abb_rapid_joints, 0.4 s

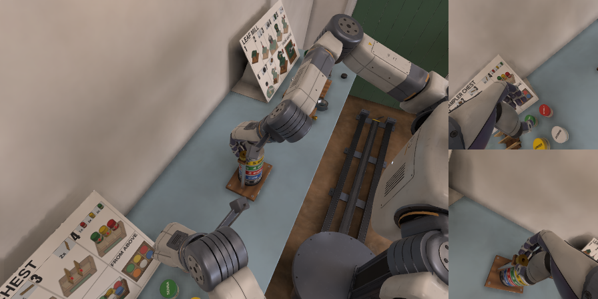R joints 111 1 -94 95 -105 93 -76, 500 104 1059, 0 1 -100, 98 -20 0, 19, tips 15 30 123, 21 63 125, 4 66 125, -12 61 122, -27 63 109. L joints 104 86 -85 115 82 -74 28, 489 404 1067, 0 0 -100, -100 5 0, 41, tips 15 -19 124, 21 -74 125, 4 -75 125, -13 -75 122, -28 -77 110. Torso joints 655. Base. Camera 311 505 1657, 33 -52 -79, -87 -50 -3
T_ROB_R: MoveAbsJ [111.4,1.1,-94.4,95.0,-104.9,93.2,-75.6], vmax, fine, tool0;
T_ROB_R: g_MoveTo 19.1;
T_ROB_R: Set_thumb [14.8,30.4,123.3];
T_ROB_R: Set_index [21.0,63.3,125.0];
T_ROB_R: Set_middle [4.2,65.8,125.1];
T_ROB_R: Set_ring [-12.2,60.9,121.5];
T_ROB_R: Set_little [-27.1,62.8,109.2];
T_ROB_L: MoveAbsJ [104.1,85.7,-85.2,115.0,82.1,-73.9,28.0], vmax, fine, tool0;
T_ROB_L: g_MoveTo 40.6;
T_ROB_L: Set_thumb [14.9,-18.9,124.2];
T_ROB_L: Set_index [21.1,-74.4,125.2];
T_ROB_L: Set_middle [3.8,-74.6,125.4];
T_ROB_L: Set_ring [-13.0,-75.2,121.7];
T_ROB_L: Set_little [-27.9,-76.6,109.6];
Set_torso [654.6];
Set_base [0.0,0.0,0.0];

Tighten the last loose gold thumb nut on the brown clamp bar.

T_ROB_R: MoveAbsJ [111.0,-10.6,-96.0,76.4,-93.8,112.3,-46.5], vmax, fine, tool0;
T_ROB_R: g_MoveTo 5.9;
T_ROB_R: Set_thumb [15.4,33.8,122.3];
T_ROB_R: Set_index [20.7,61.2,124.4];
T_ROB_R: Set_middle [4.2,64.5,124.9];
T_ROB_R: Set_ring [-12.2,60.7,121.5];
T_ROB_R: Set_little [-27.0,62.7,109.2];
T_ROB_L: MoveAbsJ [104.2,85.6,-85.1,115.2,82.0,-74.0,28.2], vmax, fine, tool0;
T_ROB_L: g_MoveTo 40.5;
T_ROB_L: Set_thumb [14.9,-18.6,124.1];
T_ROB_L: Set_index [21.2,-74.3,125.2];
T_ROB_L: Set_middle [3.9,-75.0,125.3];
T_ROB_L: Set_ring [-12.9,-75.3,121.6];
T_ROB_L: Set_little [-28.2,-76.8,109.5];
Set_base [0.0,-0.2,0.0];
